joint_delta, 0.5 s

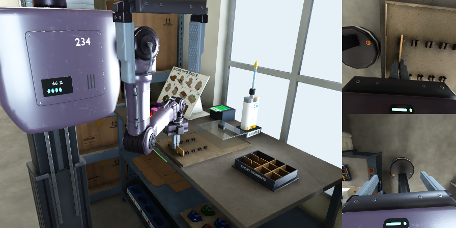R joints 164 -5 -137 89 -30 75 -166, 443 27 540, 0 0 -100, 0 -100 0, 110. L joints 4 -5 120 101 -8 -95 57, -93 532 36, 0 0 -100, 17 99 0, 2. Torso joints 814. Base. Camera 730 -206 608, -71 61 -35, 65 76 1

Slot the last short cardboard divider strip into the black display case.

L506509506535498457484498 B500500500
